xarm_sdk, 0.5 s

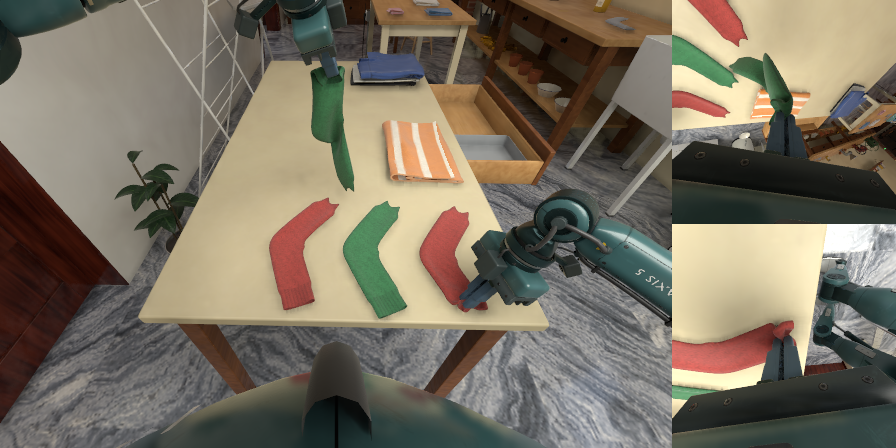R 382 -236 168, -5 32 -95, -99 -15 0, 3. L 649 10 464, 50 -25 -83, 86 13 49, 3. Base. Head 0 46. Camera 110 0 638, 70 0 -72, 0 -100 0
right.set_servo_cartesian([381.7, -236.2, 167.7, 179.9, 18.9, -81.4])
right.set_gripper_position(22)
left.set_servo_cartesian([649.3, 10.2, 464.3, 149.5, 16.5, 89.1])
left.set_gripper_position(21)
base.move(0.0, 0.0, 0.0)
head.move(0.1, 45.8)

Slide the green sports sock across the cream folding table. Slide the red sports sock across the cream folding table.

right.set_servo_cartesian([381.7, -236.3, 165.7, 179.8, 19.0, -81.5])
right.set_gripper_position(8)
left.set_servo_cartesian([650.3, -42.9, 453.8, 149.3, 16.4, 90.2])
left.set_gripper_position(0)
base.move(0.1, 0.0, 0.0)
head.move(0.2, 45.8)
